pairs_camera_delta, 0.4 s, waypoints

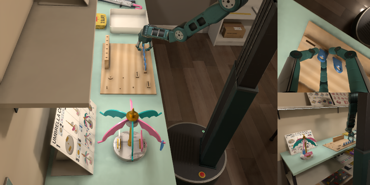R 33 -312 1875, -9 52 85, 5 85 -52, 33, tips 0 -24 152, 21 12 153, -22 13 152. Base. Camera 1183, 7 -69 -72

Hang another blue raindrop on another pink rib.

grip=-14 thumb thumb_x=+0 thumb_y=+5 thumb_z=+0 index index_x=-8 index_y=-5 index_z=+0 middle middle_x=+6 middle_y=-3 middle_z=+0 | base forward=+0 left=+0 turn_left=+0.0
